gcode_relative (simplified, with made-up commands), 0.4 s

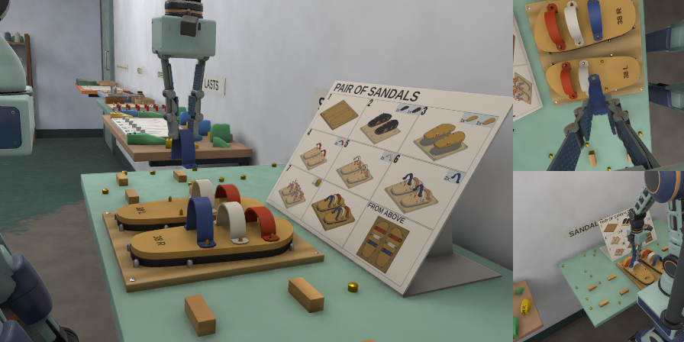R 340 -26 170, 1 1 -100, -100 -9 -1, 23. Base. Camera 123 -788 283, 42 88 -23, 91 -42 5

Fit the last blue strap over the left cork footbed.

G91 G1 X-18.1 Y-22.5 Z-51.2 A-0.1 B0.2 C-5.0 S18.3
